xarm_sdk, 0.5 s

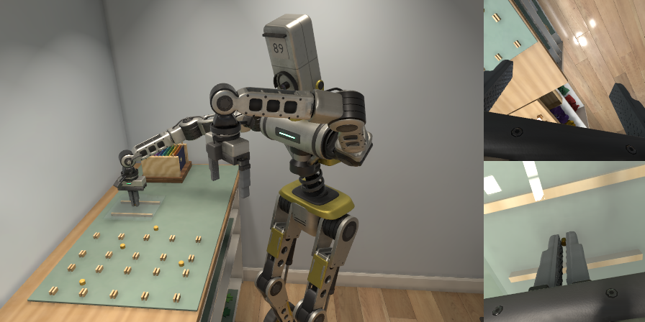R 478 -545 41, 0 0 -100, 71 -70 0, 6. L 500 197 431, 0 0 -100, 0 100 0, 110. Base. Camera 969 873 860, -55 -73 -41, -79 62 -4
right.set_servo_cartesian([477.8, -545.0, 40.7, 180.0, 0.2, 45.2])
right.set_gripper_position(50)
left.set_servo_cartesian([499.8, 197.3, 430.6, -180.0, 0.0, -179.9])
left.set_gripper_position(850)
base.move(0.0, 0.0, 0.0)

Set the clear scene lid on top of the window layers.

right.set_servo_cartesian([471.5, -550.4, 102.2, 180.0, 0.2, 45.2])
right.set_gripper_position(0)
base.move(0.3, 0.1, 0.0)
